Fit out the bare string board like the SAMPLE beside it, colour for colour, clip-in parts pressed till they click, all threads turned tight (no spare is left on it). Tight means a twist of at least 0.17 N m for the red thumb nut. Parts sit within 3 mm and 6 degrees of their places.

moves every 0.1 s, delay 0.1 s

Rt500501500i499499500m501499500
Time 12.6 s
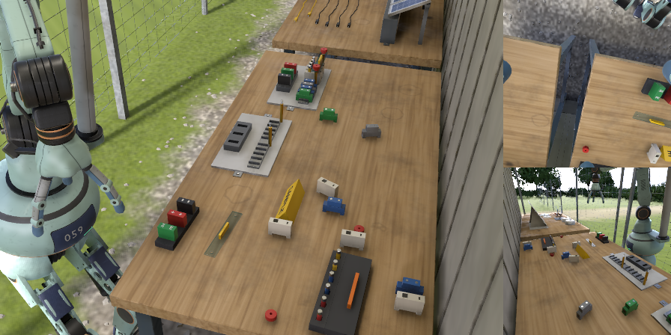C538 R419668438500600501558500581142t500418647i570541647m430541647e382594516

Rt500507500i492495501m508495501
Rt500507500i475486506m525486506
Rt500508500i469483505m531483505
Rt500509500i470483502m530483502
Rt500509499i470483497m530483497
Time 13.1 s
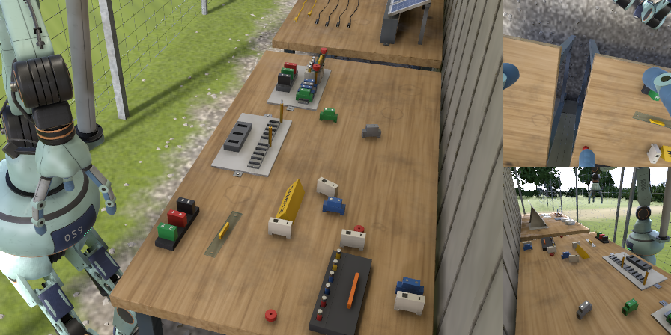C538 R419668438500600501558500581103t500427647i546527652m454527652e382594516

Rt500506500i472484495m528484495
hold
hold
hold
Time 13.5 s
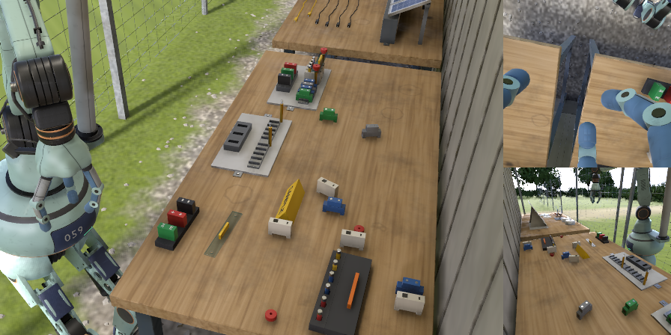C538 R419668438500600501558500581052t500435647i516509648m484509648e382594516

hold
R501501501
R504504505500502500500
R508508511500505500500
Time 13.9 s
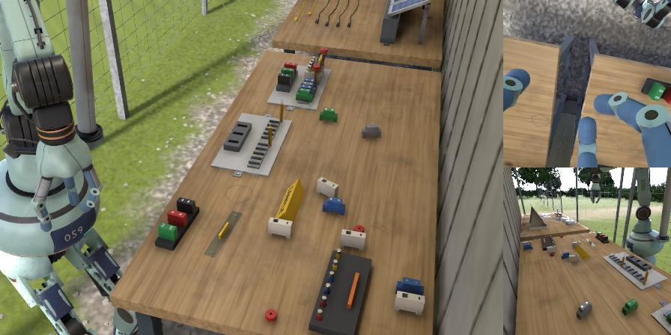C538 R420669439500600501559500580049t500435647i514508647m486508647e382594516

R515515522500511500500
R522522531500517500500
R526526537500522500500
R527528539500526499500
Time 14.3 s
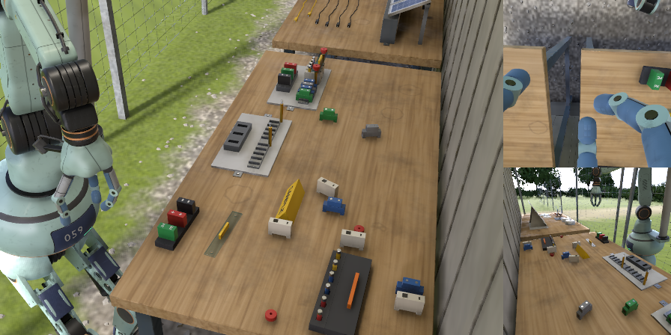C538 R430679454499600500580501560049t500435647i513508647m487508647e380594520

R528528540500530499500
R528528540501532499500
R528529540501533499500
R528530539501533499500
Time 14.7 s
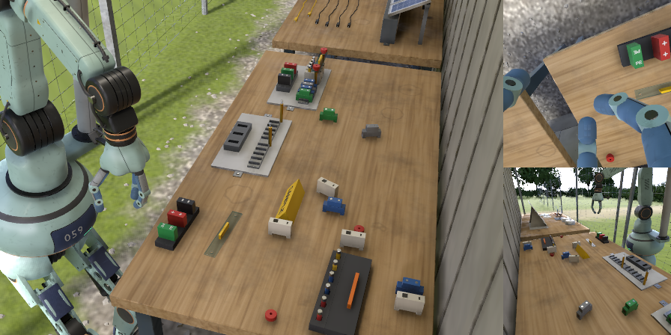C538 R441690469499600500597501522049t500435647i513508647m487508647e381594521

R528529539500532499500
R528530540500530499500
R528532539501527499500
R527532537501523499500
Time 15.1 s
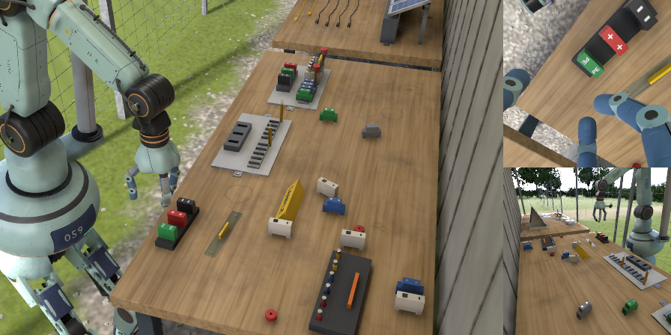C538 R453704486499600500598501478049t500435647i513508647m487508647e387595519

R522530531501515499500
R518528525501508499500
R511521515
R505515508
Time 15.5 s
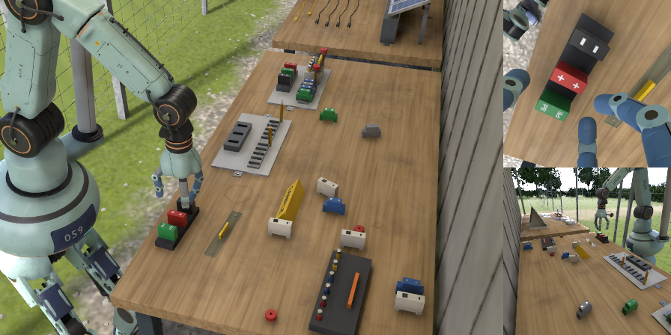C538 R462716497500600500593500464049t500435647i513508647m487508647e396598517

R502507503
hold
R500500499
hold
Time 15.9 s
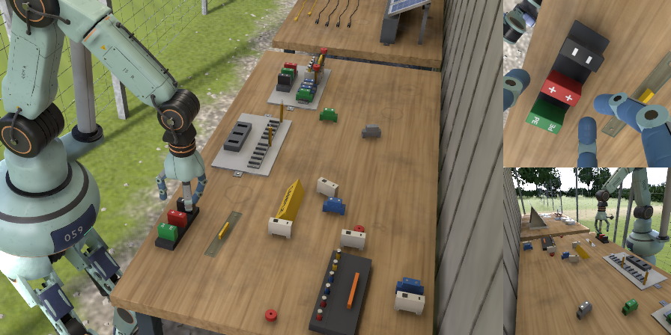C538 R462717497500600500593500464049t500435647i513508647m487508647e398599517

hold
hold
R499505498t500499500
R498511496
R497517494
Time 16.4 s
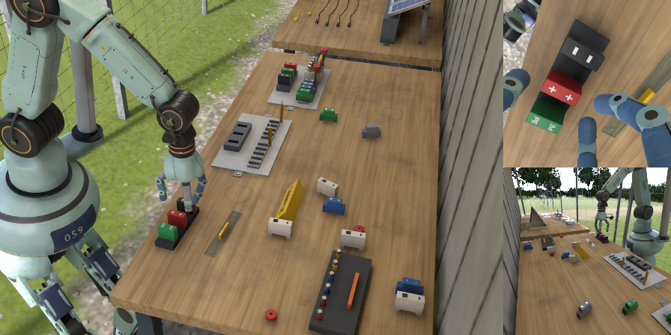C538 R461719496500600500593500464049t500434647i513508647m487508647e399599516

R497521494500499500500
R498519496
R499513498
R500506500
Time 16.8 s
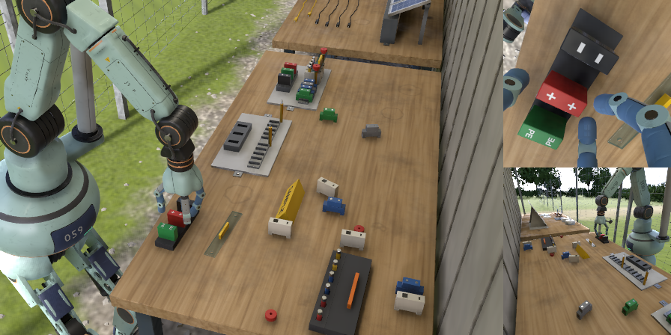C538 R460727494500600500593500464049t500434647i513508647m487508647e403602514

hold
hold
hold
Rt500511499i495497499m505497499
hold
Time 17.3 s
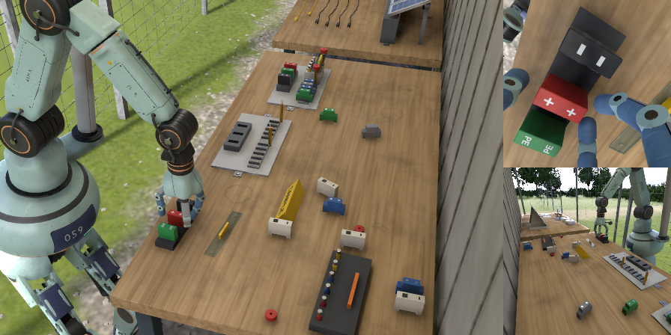C538 R460727495500600500593500464046t500436647i513508647m487508647e403602514

Rt500510500i495497500m505497500
Rt500507500i496497500m504497500
Rt500506500i496497500m504497500
Rt500501500i495497500m505497500
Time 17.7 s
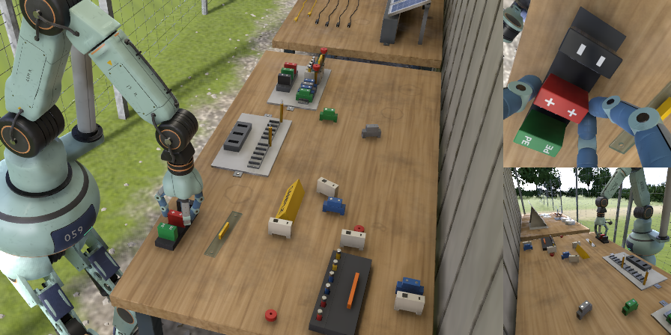C538 R460727495500600500593500464031t500447646i508505647m492504647e403602514

Rt500508500i490494494m510494494
Rt500518498i481489485m519489485
Rt500525496i475486478m525486478
hold
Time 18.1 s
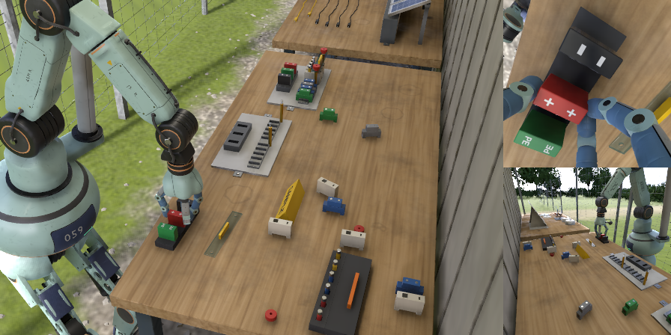C538 R460727495500600500593500464027t500448647i505502646m495502646e403602514

Rt500526495i475486480m525486480
hold
hold
hold
hold
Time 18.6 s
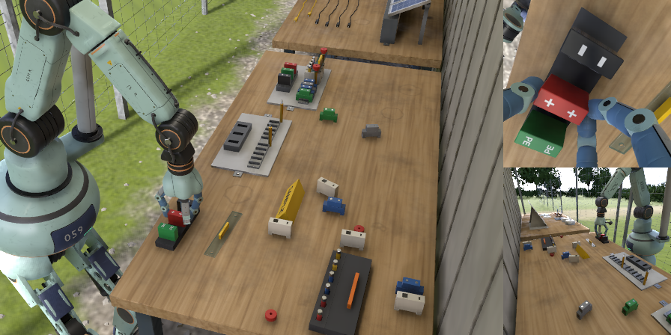C538 R460727495500600500593500464026t500449646i505503646m495503646e403602514

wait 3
R500498500
R500497500
R500495500
R500493500
R500492500
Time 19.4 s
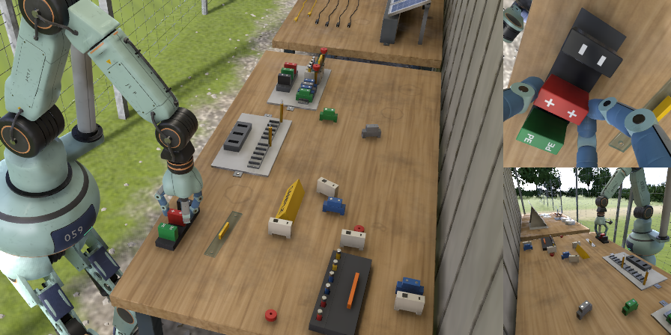C538 R460725495500600500593500464026t500449646i505503646m495503646e402601514

R500492500
R500493500
R500494500
R500496500
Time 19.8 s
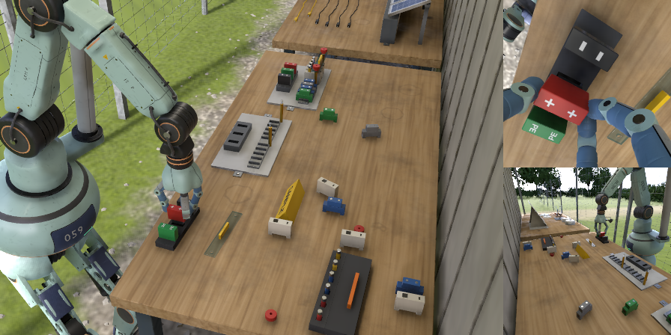C538 R460723495500600500593500464026t500449646i505503646m495503646e400600515

hold
hold
hold
R500491501
R501482504
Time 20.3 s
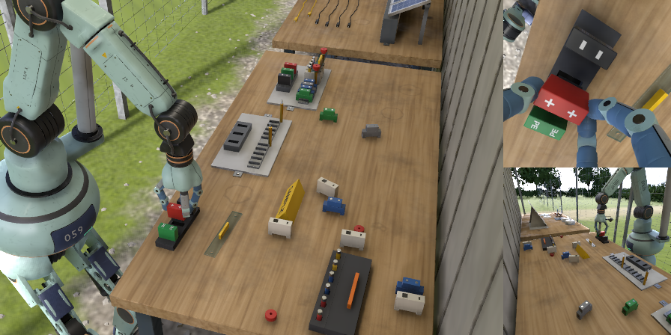C538 R461721495500600500593500464026t500449646i505503646m495503646e399599515

R506473517
R512471531
R517481545500499501500
R520493553
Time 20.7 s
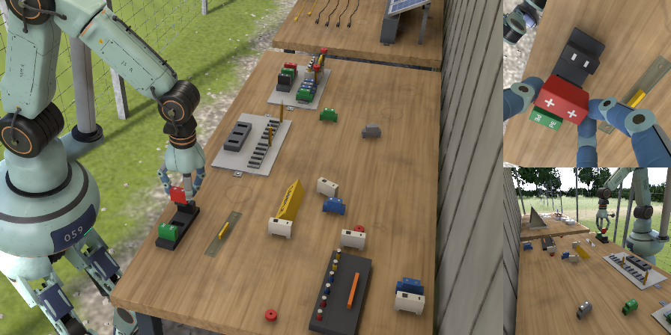C538 R465710507500600500594500465026t500449646i505503646m495503646e395597520

R521500557501499500500
R521502558
R521502558501499500500
R521502558
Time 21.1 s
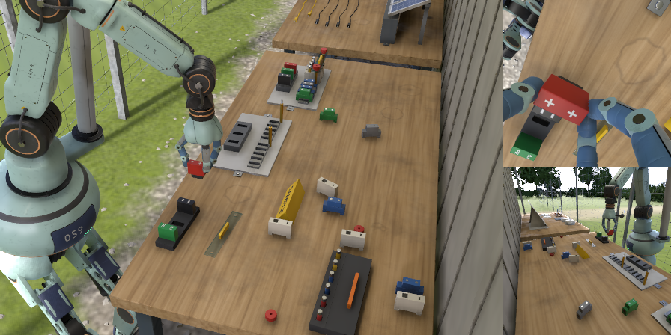C538 R474710529500600499594500466026t500449646i505503646m495503646e403600525

R522502558501499500500
R522502558502498500500
R521502558
R521502558501499500500
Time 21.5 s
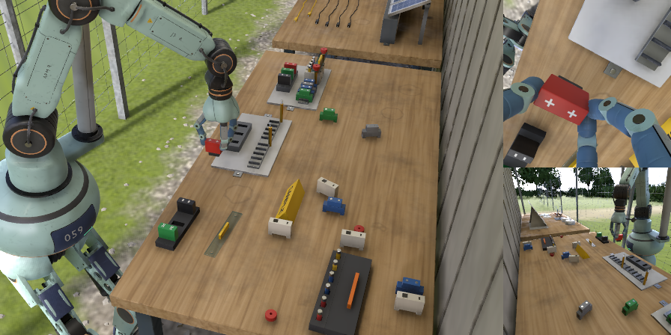C538 R483711553499600500595501468026t500449646i505503646m495503646e413605533

R521502558501499500500
R521502557
R521502557501499500500
R521502557
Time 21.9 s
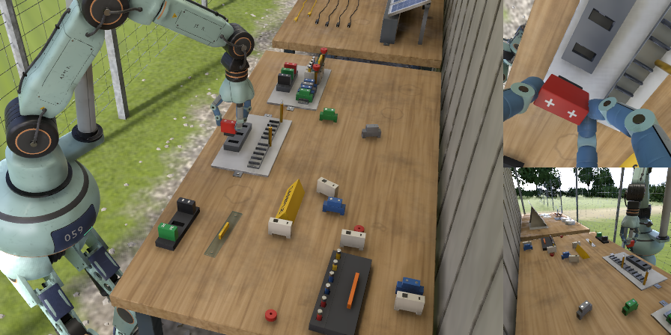C538 R493711578499600500595501469026t500449646i505503646m495503646e424613546

R520502552
R517501545501499499500
R512501532
R507501519
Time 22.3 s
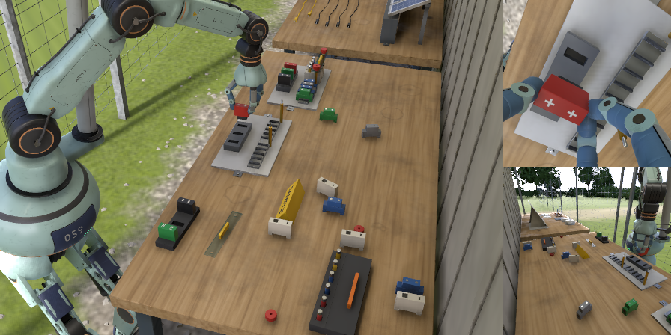C538 R501712600499600500595501470026t500449646i505503646m495503646e431623557

R503500508
hold
hold
hold
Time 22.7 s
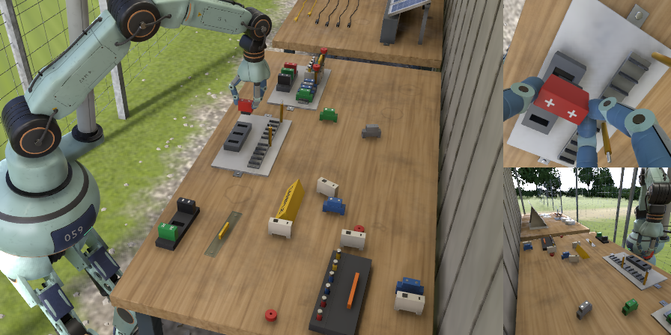C538 R503712603499600501595501470026t500449646i505503646m495503646e432625558

R496507498
R492514497499499500500
R493517497
R496516499499499500500
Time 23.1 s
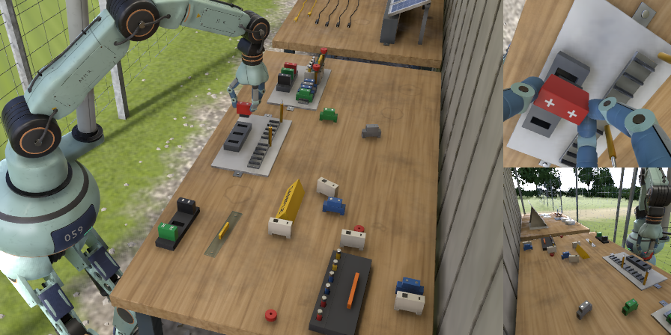C538 R500716602499600500596501471026t500449646i505503646m495503646e432624558

R499510499
hold
R500500500
hold
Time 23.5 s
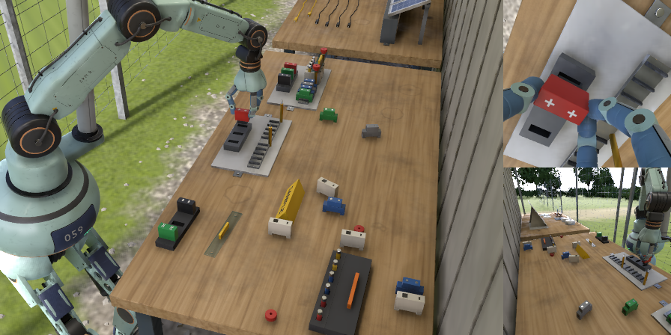C538 R500719602499600499596501472026t500449646i505503646m495503646e432625558

hold
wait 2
R500501499501500501500t500535491i467481467m533481467
R500503499501501501500t500537490i465480464m535480464
R500504499t500538489i464479463m536479463
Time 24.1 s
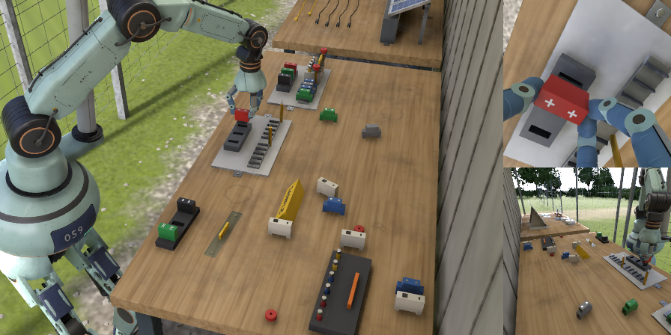C538 R500720602498600500596502471025t500449646i505503646m495503646e433625558

R500505500t500538489
R500506500
R500506500
R500506500i464479462m536479462
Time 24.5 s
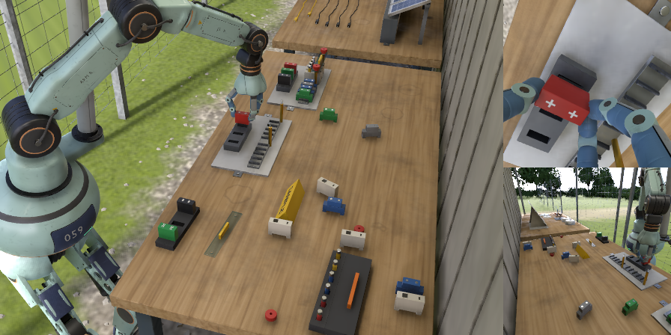C538 R500723601498600500596502471025t500450646i505503646m495503646e433626558

R500506500
R500508500
R500509500
R500510500
